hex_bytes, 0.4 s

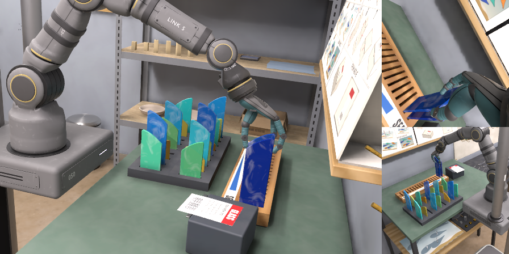R 178 328 832, -3 98 -18, 99 1 -12, 40, tips 13 11 104, 17 52 104, 3 73 106. Base. Camera 498, 3 34 94, 100 -8 0

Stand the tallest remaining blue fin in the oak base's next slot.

8107FA871800800800B18800800800800800800800800800800800800
